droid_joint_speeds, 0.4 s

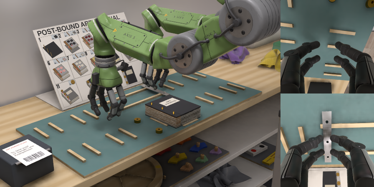R joints -10 24 19 49 143 112 63, 588 -111 42, 0 0 -100, 0 100 0, 13, tips 18 -15 147, 18 14 146, -18 14 146, -18 -14 147. L joints 5 -33 76 54 41 -120 41, 441 229 85, 0 0 -100, -100 -10 0, 32, tips 18 24 147, 18 -24 147, -18 -24 147, -18 24 147. Torso joints 767. Base. Camera -495 939 626, 69 -62 -38, -67 -74 -2

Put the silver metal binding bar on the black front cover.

[0.00, 0.05, -0.08, -0.06, 0.06, -0.13, 0.06, 0.90, 0.000, 0.000, 0.000, 0.000, 0.000, 0.000, 0.000, 0.000, 0.000, 0.000, 0.000, 0.000, 0.00, 0.00, 0.00, 0.00, 0.00, 0.00, 0.00, 0.75, 0.000, 0.000, 0.000, 0.000, 0.000, 0.000, 0.000, 0.000, 0.000, 0.000, 0.000, 0.000, 0.000, 0.000, 0.000, 0.000]
